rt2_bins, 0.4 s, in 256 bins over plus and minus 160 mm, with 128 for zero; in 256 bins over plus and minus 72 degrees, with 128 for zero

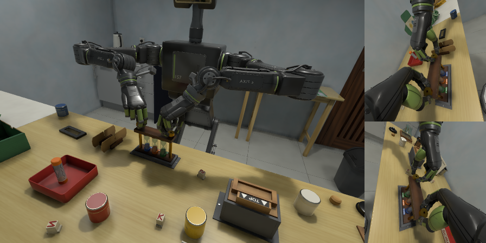R 421 -64 135, 0 0 -100, 63 77 0, 18, tips 15 30 124, 25 62 126, 7 64 125, -10 43 56, -22 42 51. L 427 69 137, -2 -1 -100, -56 83 0, 18, tips 15 -29 124, 24 -62 126, 6 -62 125, -10 -43 56, -22 -42 51. Base. Camera 912 278 466, -83 -29 -48, -37 93 7

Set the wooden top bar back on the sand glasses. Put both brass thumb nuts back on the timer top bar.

0 128 129 128 127 128 61 248 128 128 128 127 127 128 128 127 128 128 128 128 128 128 128 128 128 128 128 127 61 248 128 128 128 128 128 128 128 128 128 128 128 128 128 128 128 128 128 128
